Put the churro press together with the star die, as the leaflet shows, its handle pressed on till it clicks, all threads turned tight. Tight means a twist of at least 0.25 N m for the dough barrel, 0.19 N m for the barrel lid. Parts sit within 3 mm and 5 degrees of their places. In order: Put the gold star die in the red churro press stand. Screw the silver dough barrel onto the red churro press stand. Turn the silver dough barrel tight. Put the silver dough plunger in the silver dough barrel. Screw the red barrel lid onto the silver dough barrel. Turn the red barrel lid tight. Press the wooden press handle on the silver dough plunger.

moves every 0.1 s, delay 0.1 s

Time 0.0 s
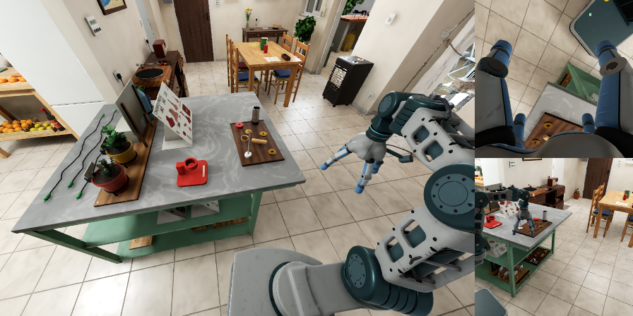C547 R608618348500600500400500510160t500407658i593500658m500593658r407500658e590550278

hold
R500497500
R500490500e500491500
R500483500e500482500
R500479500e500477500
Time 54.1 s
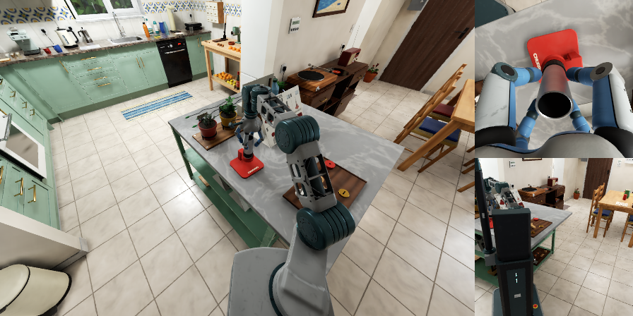C547 R516639409500600500526500597059t500461657i540500658m500539657r460500657e544573342

R500500500500448500500
R500500500500447500500
R500500500500447500500e502505500
R500500499500447500500
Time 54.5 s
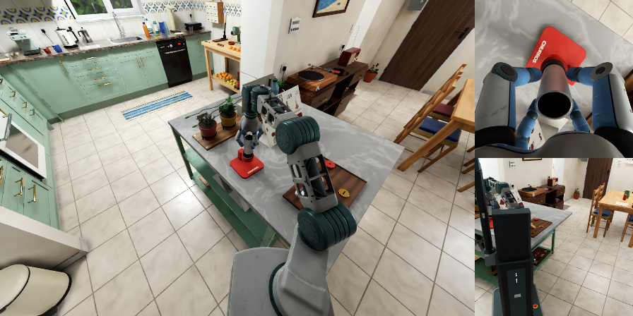C547 R516639409500600500451500587059t500461657i540500658m500539657r460500657e544573342

R500500500500448500500
R500500500500448500500
R500500500500447500500
R501500500500447500500
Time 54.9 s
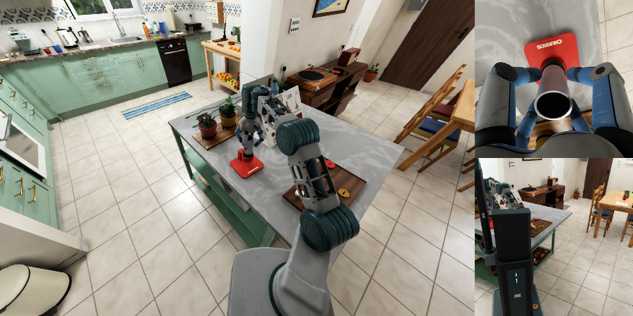C547 R516639409500600500404500528059t500461657i540500658m500539657r460500657e545575343

R500500500500448500500
R499500500500448500500
R499500500501447500500
R500500500501447500500
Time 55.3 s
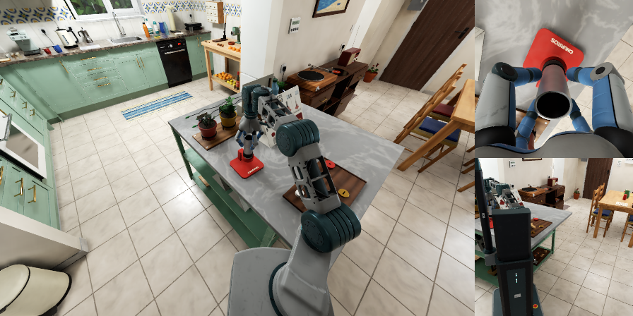C547 R516639409500600500412500453059t500461657i540500658m500539657r460500657e545576343

R501499500500451500500
R500500500500469500500
R500500500500488500500
hold
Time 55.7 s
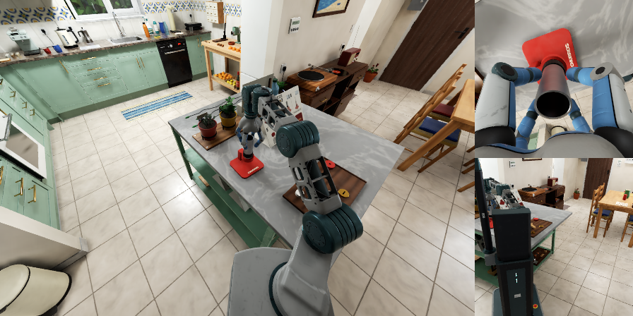C547 R516639409500600500458500409059t500461657i540500658m500539657r460500657e545577343

hold
hold
hold
R500500500500501500500t500505500i495500500m500496500r505500500
R500500500500502500500
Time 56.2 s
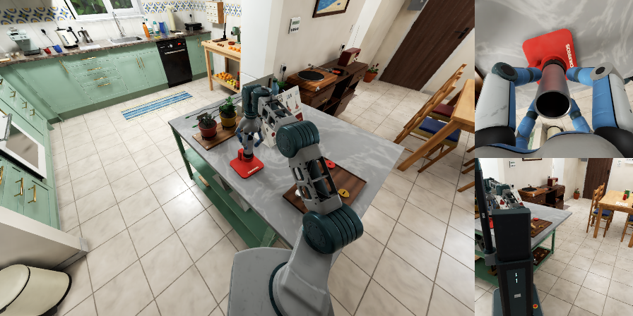C547 R516639409500600500460500409059t500461657i540500658m500539657r460500657e545577343

R500500500500502500500t500505500i495500500m500496500r505500500
R500500500500504500500t500505500i495500500m500496500r505500500
R500500500500513500500t500500501i495500500m500496500r505500500
R500500500500524500500t500499500i495500500m500496500r505500500
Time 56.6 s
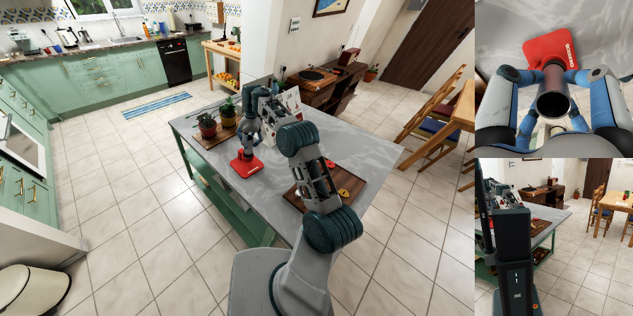C547 R516639409500600500454500411048t500467658i533500658m500534657r466500658e545577343

R500500499500537500500i499500500m500496501r500500499
R500500500500547500500t500505498i495500498m500497499r505500498e500500499
R500500500500552500500t500510497i488500495m500490496r513500495
R500500500500553500500t500514495i481500492m500484492r520500492
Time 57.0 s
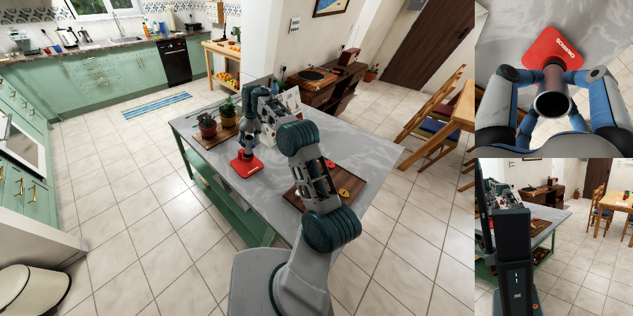C547 R516639409500600500409500459045t500467657i532500658m500532657r467500657e545576343

R500500500500553500500t500513495i480500492m500482492r520500492
R500500500500554500500i481500492m500483493
R501499500500554500500
R501499500500553500500e500502501
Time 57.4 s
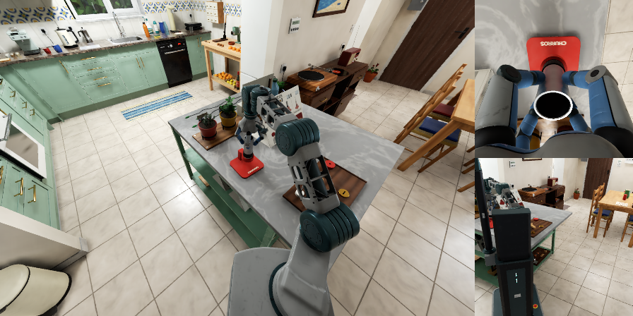C547 R516639409500600500406500535044t500468657i531500657m500531657r468500657e544574342

R501499500500553500500
R501499499500553500500
R501499499500553501500
R501499499500553501500
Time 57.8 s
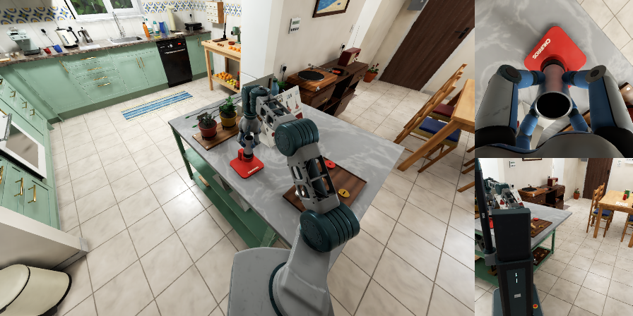C547 R516639409500600500458500591044t500468657i531500657m500531657r468500657e544575342

R501499499500554500500
R501499499499554500500
R501499499500553500500
R501499499500553500500
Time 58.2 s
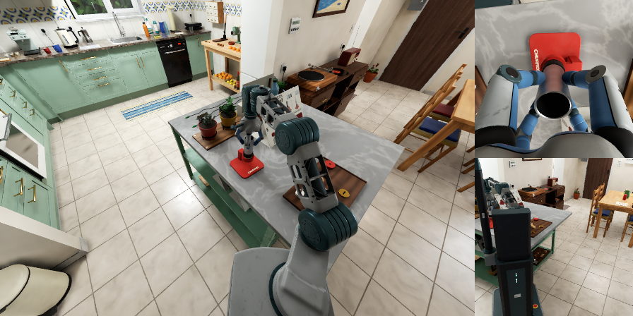C547 R516640409500600500525500597044t500468657i531500657m500531657r468500657e544574342

R500499499500553500500
R500499499500553500500
R500499499500553500500
R500499498500552500500
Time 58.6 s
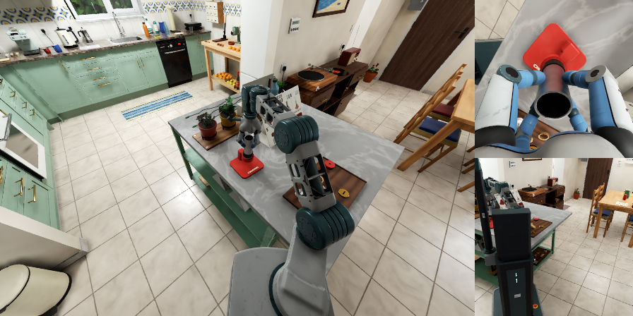C547 R516640409500600500590500543044t500468657i531500657m500531657r468500657e543572342

R500499498500546500500
R500499499500538500500
R500500499500528500500
R501500499500519500500i481501493r518501493
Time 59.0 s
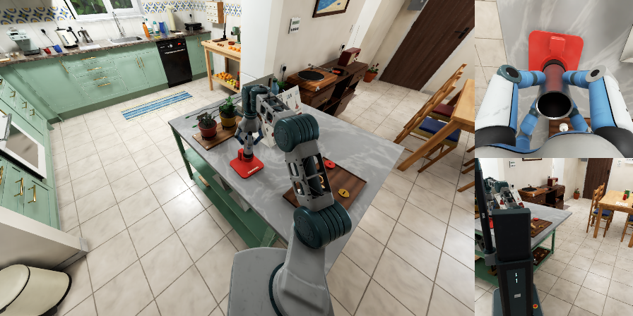C547 R516640409500600500600500494044t500469656i532500657m500532657r468500657e542571342

R501500499500510500500t500511497i481501493m500480492r519501493
Ri480502492r518502493
R501500499500502500500i479502491m500481492r518502493
Rt500511496i480502492r518502493
Ri480502492r517502493
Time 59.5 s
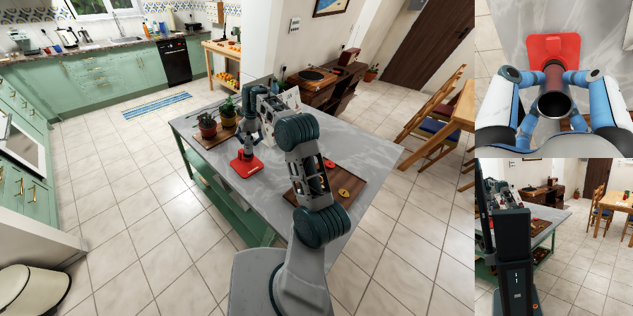C547 R516639409500600500598500482044t500469657i532500658m500532657r469500657e543570342

Rt500506498i490501497m500490497r509501497
R500499500t500500501i499500500m500501500r499500500
R500498500t500498500i502500500m500502500r498500500
Rt500496500i504500500m500504500r496500500
R501496500t500490499i510500499m500509500r490500500
R500491500t500491500
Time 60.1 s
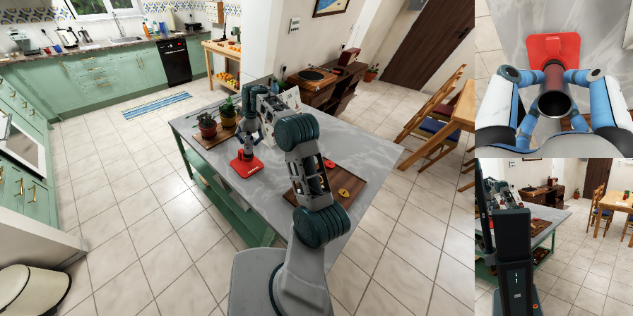C547 R516639409500600500598500481051t500465657i536500658m500535657r466500657e542570342

R500483500i505500500
R500475500
R500473499
R500479499
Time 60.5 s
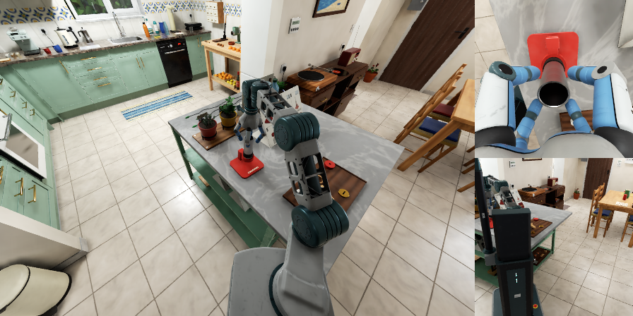C547 R516632409500600500598500481066t500458657i542500658m500542657r458500657e542569342

R499488500
hold
hold
hold
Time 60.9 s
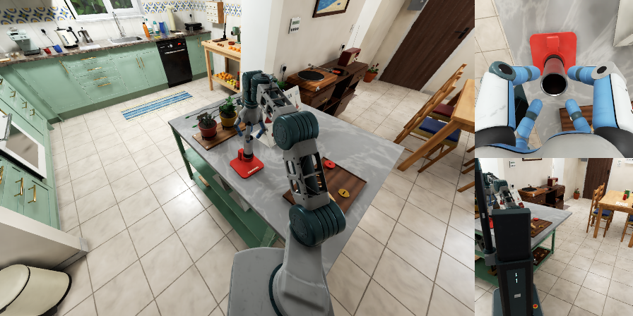C547 R516626409500600500598500481066t500457657i542500658m500543657r457500657e541569342

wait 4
R500500501
hold
hold
hold
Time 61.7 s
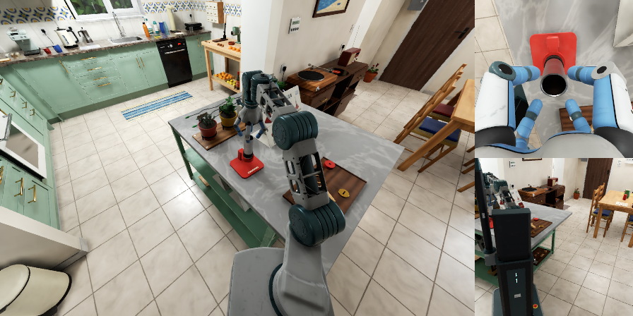C547 R516626409500600500598500481066t500457657i542500658m500543657r457500657e541569342

R504497496t500506500i493500500m500494500r506500500
R510494491t500512500i487500500m500488500r512500500
R521491482500498500500t500512500m500488500r512500500
R531490475500496500500t500503499i494500498m500495499r505500499
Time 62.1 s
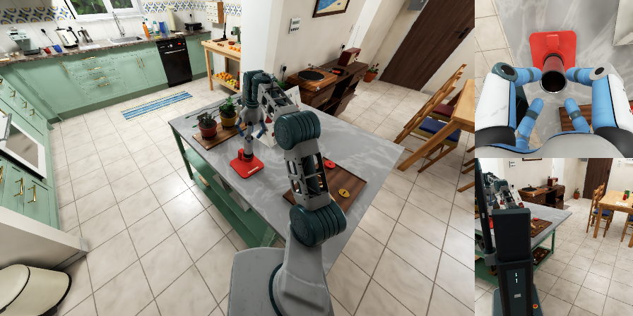C547 R519625407500600500598500481050t500466657i534500658m500535658r465500658e545565338

R539492469500494500500t500503500i497500500m500496500r504500500
R543497467500490500500t500503499i494500498m500495498r505500498
R544502466499486500500t500502500i499500500m500498500r502500500
R544506467499482500500t500502499i495500498m500495498r505500498
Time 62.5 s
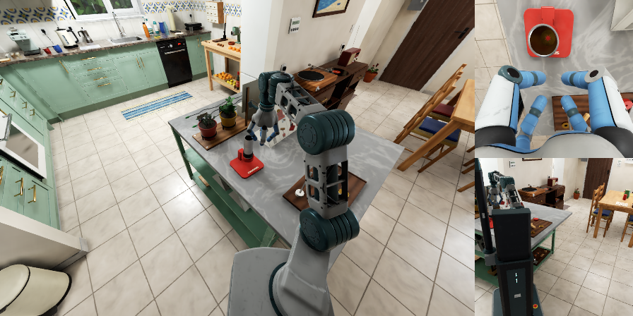C547 R535623394500600501600500493039t500471657i528500657m500529656r471500656e558557323

R544507467499480500500t500499501i502500501m500502501r498500501
R544506467499480500500t500502499i496500499m500496499r504500499
R544505466499481500500t500506498i491500497m500491497r509500497
R545504466499481500500t500499501i503500501m500502501r498500501
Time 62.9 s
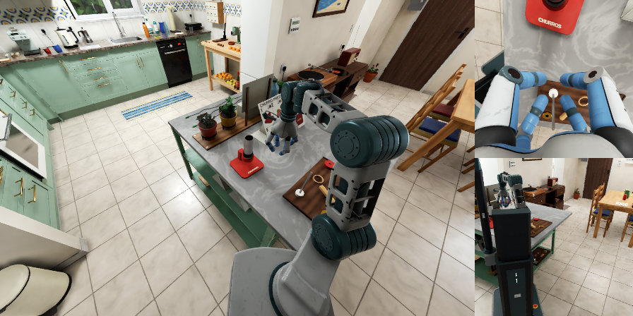C547 R551625382500600501598500518037t500471657i527500656m500528656r472500656e568553311

R545503466500480500500
R543503466500480500500e523497466
R540504468499481500500t500499500i503500501
R536506472499482500500
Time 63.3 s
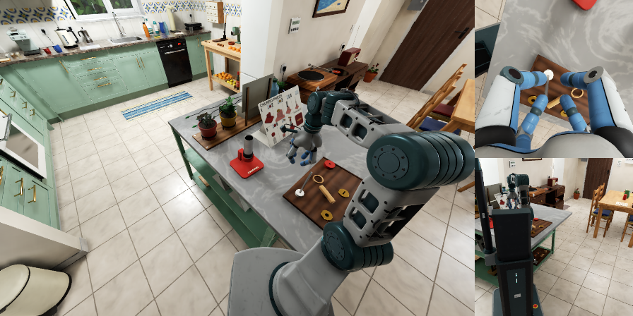C547 R572627365500600501587500549039t500470658i529500657m500529657r471500657e580550293

R525508482499488500500
R514508489499495500500
R506505495
hold
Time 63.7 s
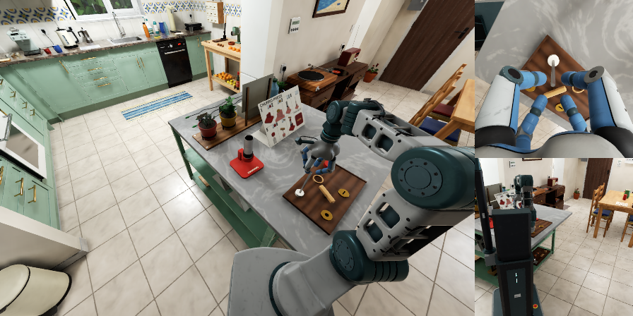C547 R582630358500600500579500561040t500471657i529500657m500529657r471500657e582550288

hold
hold
R500507501t500505500i495500500m500495500r504500500
R501515501
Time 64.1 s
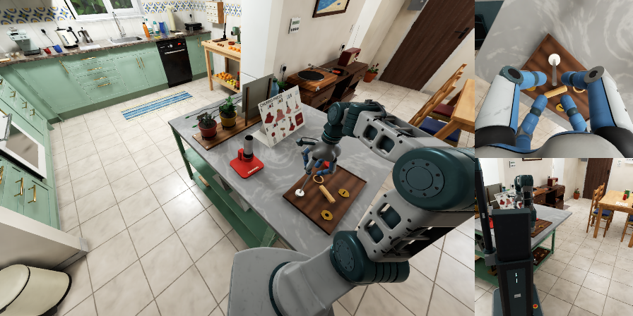C547 R582631358500600500579500561039t500471657i529500657m500529657r471500657e582550288

R501525501t500505500i495500500r505500500
R501530501t500505500i495500500m500495500r505500500
R501527500t500505500i495500500m500495500r505500500
R500519499t500505500i495500500m500495500r505500500
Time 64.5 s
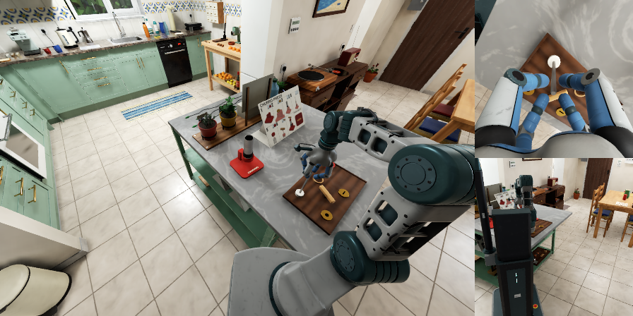C547 R582641358500600499579501561026t500478657i523500657m500523657r477500657e583551292

R500509500t500505500i495500500m500495500r505500500
R500503500t500505500i495500500m500495500r505500500
Rt500505500i495500500m500495500r505500500
Rt500505500i495500500m500495500r505500500
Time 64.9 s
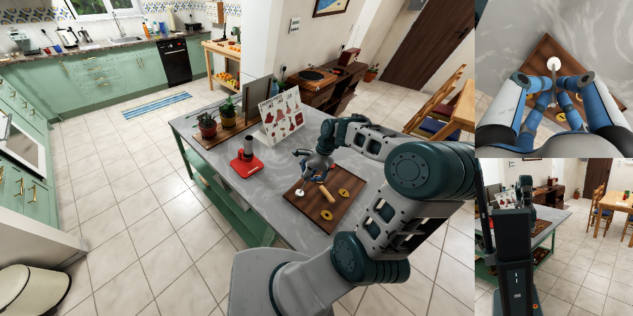C547 R582645358500600500579500561015t500483657i518500658m500518657r482500657e583551293

Rt500505500i495500500m500495500r505500500
Rt500505500i495500500m500495500r505500500
Rt500500499i495500500m500500499r501500500
Rt500504498i494500497m500494497r506500497
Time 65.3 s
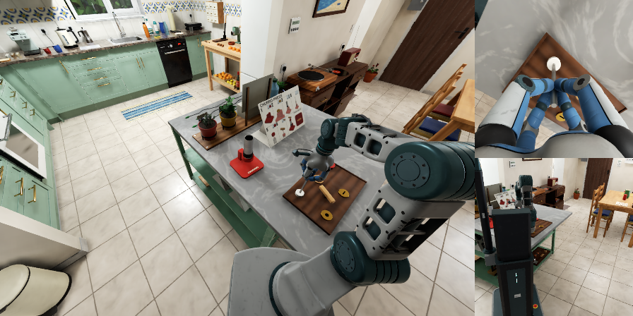C547 R582645358500600500579500561007t500488658i513500658m500514658r486500658e583551292

Rt500508495i489500493m500488493r511500493
Rt500511494i485500490m500484491r516500490
Rr515500491
R500496500500498500500
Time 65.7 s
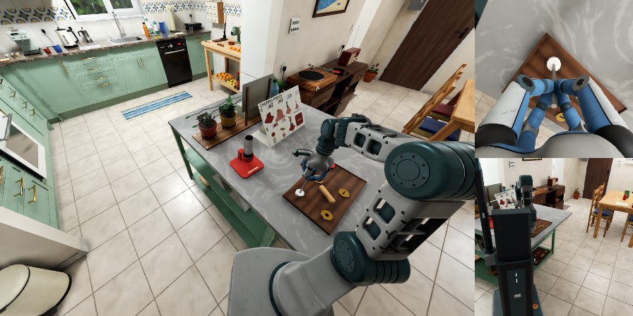C547 R582645358500600500579500561004t500489657i511500657m500513657r487500657e583551292

R500491500500495500500i486500492
R497482502500491500500
R493473505500487500500
R489464507500484500500
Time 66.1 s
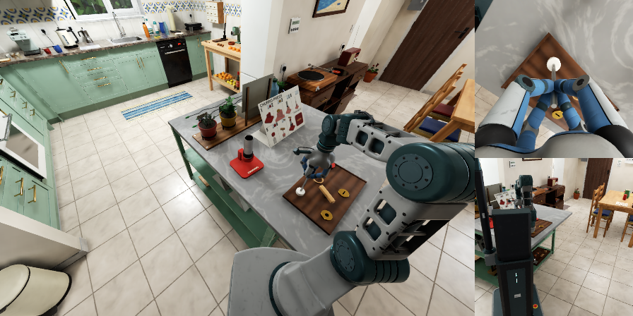C547 R581640359500600500573500568004t500489657i511500657m500513657r487500657e582551291

R487459505500482500500
R484456502500482500500
R482455500500482500500
R479456502500484500500
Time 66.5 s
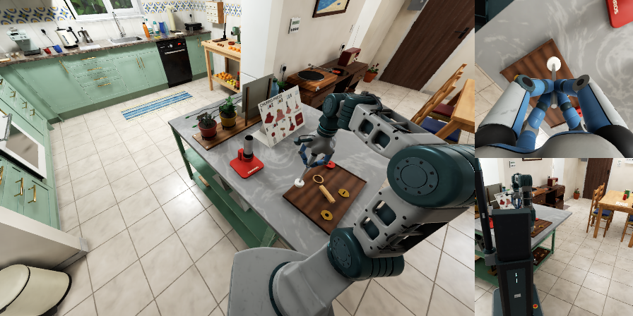C547 R575622361500600500553500585004t500489657i511500657m500513657r487500657e581550289

R476460507499488500500
R473466513499492499500
R473473517499494500500
R472478519500495500500e479500524
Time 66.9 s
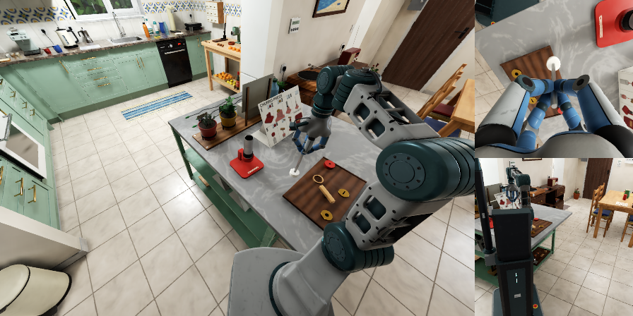C547 R564605365500600500538500593004t500489657i511500657m500513657r487500657e576550294

R469479523500493500500e477501528
R465480527501490500500
R466482528502486499500
R466483528503483499500
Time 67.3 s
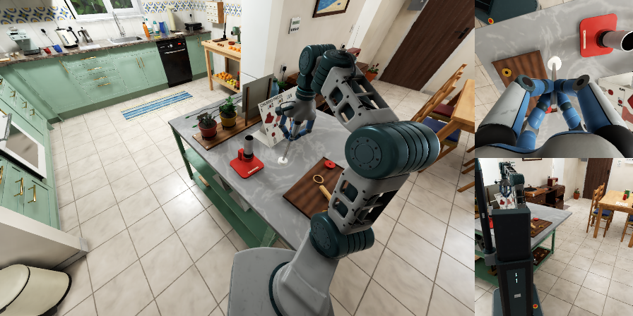C547 R550597376500600501524499597004t500489657i511500657m500513657r487500657e566551307

R465484528503482500500
R464485527504482500500
R466487527505482500500
R467488527505482499500
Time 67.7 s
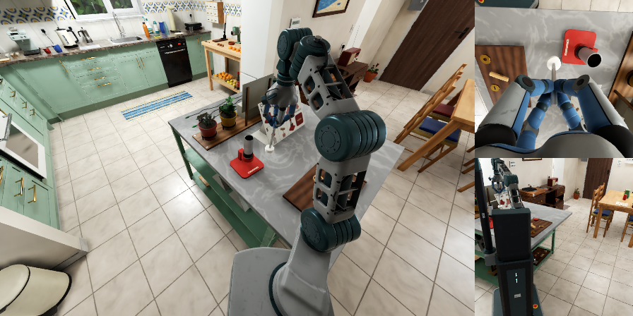C547 R536590387499600506497494600004t500489657i511500657m500513657r487500657e556554320

R467490528504482499500
R467492528504482499500
R470496526504482499500
R474499524503483499500
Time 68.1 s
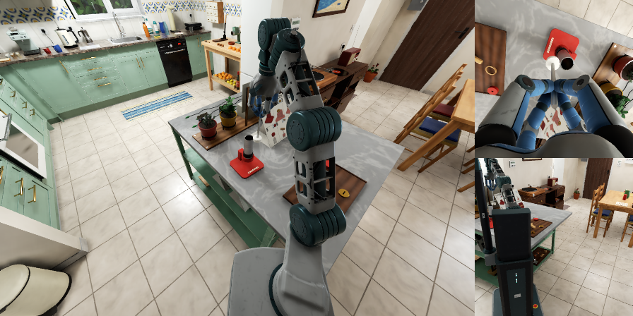C547 R522587399498599511471489595004t500489657i511500657m500513657r487500657e544561334

R482503518501487499500
R490506511501492499500
R497504504501496499500
hold
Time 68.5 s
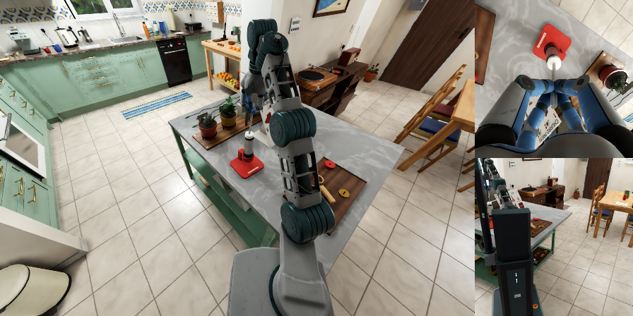C547 R517589404498599512458488590004t500489657i511500657m500513657r487500657e538565340

hold
R499500500
hold
R500501501
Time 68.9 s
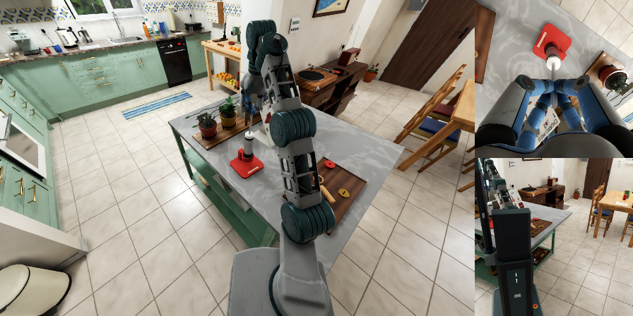C547 R517589404498599512458488590004t500489657i511500657m500513657r487500657e538565340

R500504503
R500506504499500500500e497500502
R500507504498500500500e495500502
R499508503498500500500e495500502
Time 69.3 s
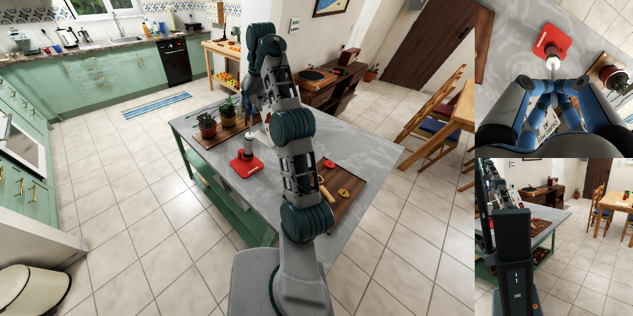C547 R517591406498599511458489590004t500489657i511500657m500513657r487500657e537565341

R499508503498500499500e496501502
R500512504497500499500e496504505
R499520506496500499500t500509496m499485492
R498529507495500499500
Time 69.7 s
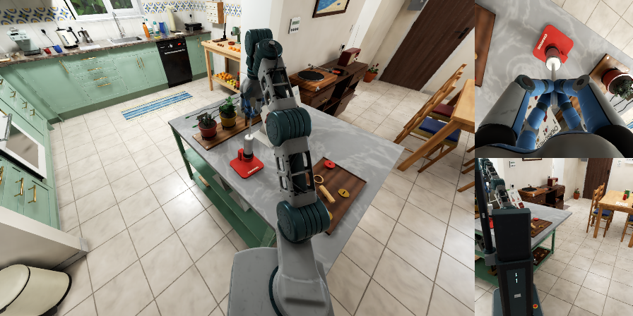C547 R516596407499600507458493590004t500489657i511500657m500513657r487500657e535566342

R499536507494500499500m499485492
R499539505496500499500m499485492
R500541502m499485492
R501538498m499485492
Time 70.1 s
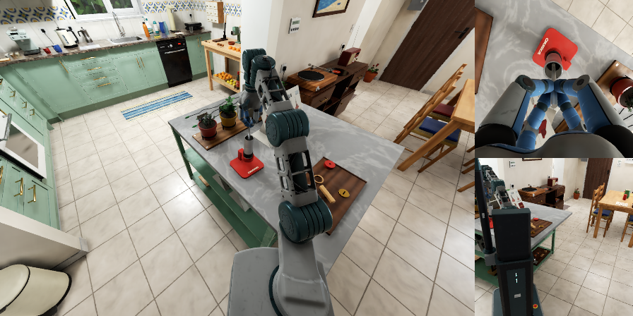C547 R516611409501600500458500591004t500489657i511500657m500513657r487500657e536568344

R501534497m499485492
R500527498m499485492
R500518499m499485492
R500509499m499485492
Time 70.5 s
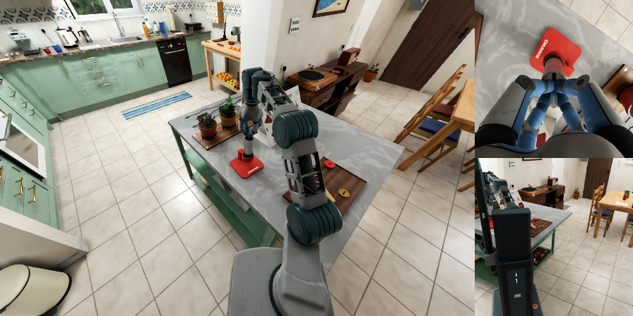C547 R516625409500600500458500591004t500489657i511500657m500513657r487500657e540567342

R500503500m498485492
Rm498485492r515501492
Ri486501492m498485492r515501492
Ri486501492m498485492r515501492
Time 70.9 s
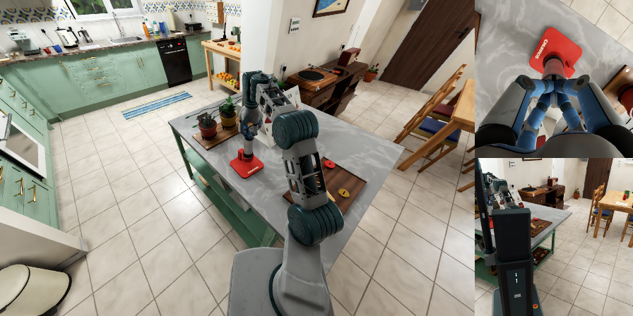C547 R516626409500600500458500591004t500489657i511500657m500513657r487500657e540567341

Rt500507496i489500494m499488494r511500494
Rt500502499i496500498m500496498r504500498
Rt500499500i501500500m500501500r499500500
R500498500t500497500i503500500m500503500r497500500
Rt500495500i505500500m500505500r495500500
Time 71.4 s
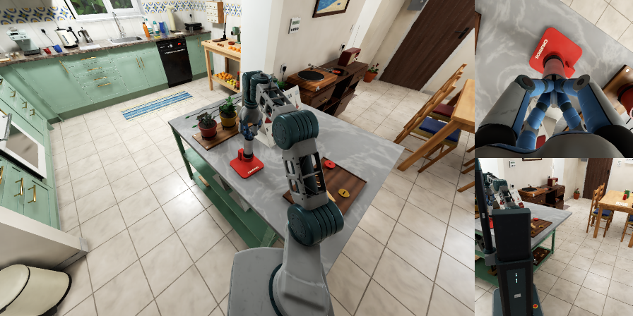C547 R516626409500600500458500591007t500488658i512500658m500514658r486500657e540567341

Rt500491500i508500500m500508500r492500500
Rt500494500i506500500m500505500r495500500
Rm500502500r498500500
R500497499t500490500i511500500m500509500r491500500
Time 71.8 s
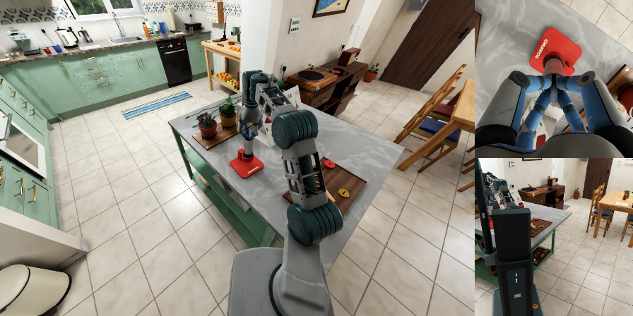C547 R516626409500600500458500591021t500480658i519500657m500521658r480500657e540567341

R500491499t500479500i522500500m500521500r479500500e501503501
R500482500t500480500i520500500m500520500r480500500e502504504
R500472500
R502470500500498500500
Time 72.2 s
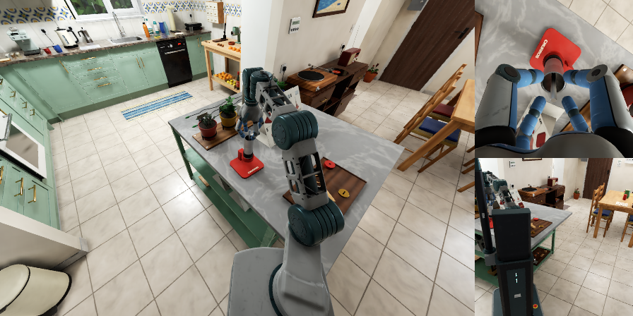C547 R516622409500600500458500591056t500462658i537500658m500537658r463500658e540568341

R505476499499496500500
R516487497499494500500i501500500
R530497496500492500500
R543504493500491500500
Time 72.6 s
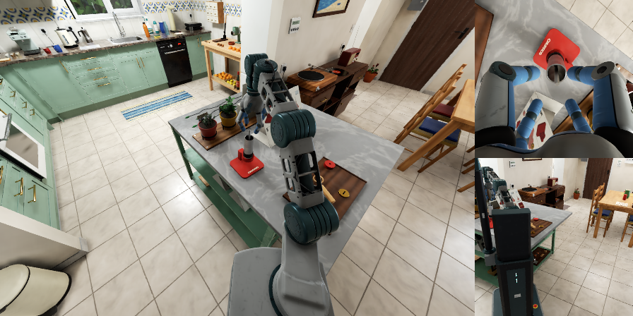C547 R519612408500600500453500588066t500457658i542500658m500542658r458500657e540567342

R550509492500491500500
R551514493500494500500
R551517493500497500500e528489484
R551520494500497500500e525491487
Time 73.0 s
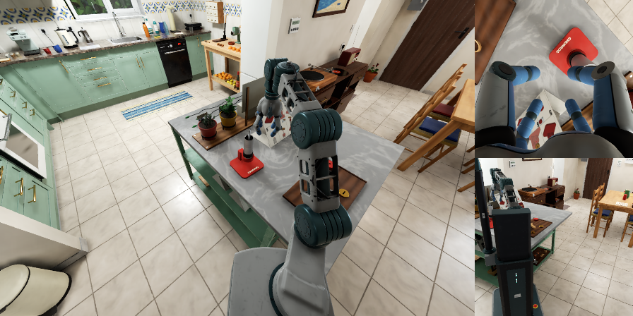C547 R538616405500600500443500582066t500457658i542500658m500542658r458500657e553563336

R550522496500495500500
R549525498500491500500
R548528500500485500500
R545530502500481500500
